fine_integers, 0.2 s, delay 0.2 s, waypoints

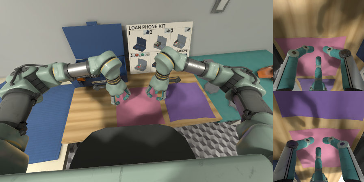R 430 -132 54, -1 5 -100, -89 45 3, 28, tips 0 -23 146, 19 11 147, -19 11 147. L 419 61 54, 0 -5 -100, 84 54 -3, 29, tips 0 23 146, 20 -11 146, -20 -11 146. Base. Head -4 53. Camera 100 -5 547, 60 -4 -80, -7 -100 0
42967,-13222,5368,-16309,26585,732,2838,0,-2262,14647,1876,1112,14666,-1928,1089,14683,41924,6121,5402,14857,27361,-722,2939,0,2292,14640,1954,-1135,14624,-1951,-1136,14624,0,0,0,-683,9269

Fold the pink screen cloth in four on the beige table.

42458,-13749,2495,-16314,26588,727,4738,0,-3162,14647,2776,1612,14666,-2729,1589,14683,40831,6215,2538,14855,27364,-718,4682,0,3192,14640,2754,-1535,14623,-2751,-1536,14624,-23,-24,-14,-704,9268
